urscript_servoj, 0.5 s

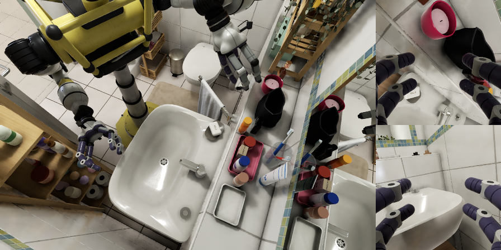R joints -46 -4 -1 144 37 4 58, 481 -366 957, 98 -8 19, -5 -98 -17, 103, tips 29 -65 235, 29 64 234, -29 64 234, -29 -64 234. L joints 100 49 -71 129 -113 103 54, 687 308 1221, 69 10 -72, 70 -35 62, 92, tips 29 59 234, 29 -58 235, -29 -58 234, -29 59 234. Torso joints 628. Camera 949 -242 1902, -33 29 -90, 64 77 1
servoj([-0.7996, -0.0621, -0.0225, 2.5093, 0.6541, 0.0696, 1.0199]) # right
rq_move(124) # right
set_thumb([0.029, -0.065, 0.235]) # right
set_index([0.029, 0.064, 0.234]) # right
set_middle([-0.029, 0.064, 0.234]) # right
set_ring([-0.029, -0.064, 0.234]) # right
servoj([1.7401, 0.8522, -1.2390, 2.2437, -1.9805, 1.8007, 0.9376]) # left
rq_move(139) # left
set_thumb([0.029, 0.059, 0.234]) # left
set_index([0.029, -0.058, 0.235]) # left
set_middle([-0.029, -0.058, 0.234]) # left
set_ring([-0.029, 0.059, 0.234]) # left
set_torso([0.628])

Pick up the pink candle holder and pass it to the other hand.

servoj([-0.6345, -0.0529, -0.0151, 2.4931, 0.6708, -0.0474, 1.0345]) # right
set_index([0.029, 0.065, 0.234]) # right
set_middle([-0.029, 0.065, 0.234]) # right
set_ring([-0.029, -0.065, 0.234]) # right
servoj([1.9153, 0.8407, -1.3733, 2.0604, -1.8086, 1.8155, 1.1878]) # left
set_index([0.029, -0.059, 0.235]) # left
set_middle([-0.029, -0.059, 0.234]) # left
